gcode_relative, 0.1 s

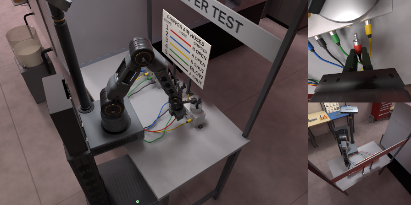R 401 -68 89, 18 1 -98, 7 -100 0, 16. Base. Camera -84 -848 1227, 26 61 -75, 92 -40 0

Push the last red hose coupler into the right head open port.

G91 G1 X2.4 Y1.8 Z-10.4 A-0.1 B0.0 C0.5 S0.4
